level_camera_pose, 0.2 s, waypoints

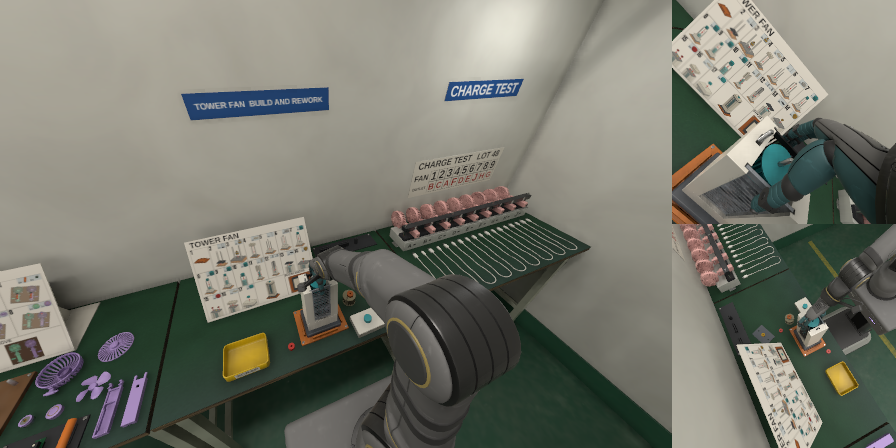R -56 555 447, 0 100 3, -36 -2 93, 76, tips 13 -5 104, 20 84 106, 5 84 106. Base. Camera 776, 0 60 80, 100 0 0
R486639362500600503464498593076t500500500i500500500m500500500 B500500500

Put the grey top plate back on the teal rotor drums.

R486634362500600503464498593081t500495499i500506499m500506500
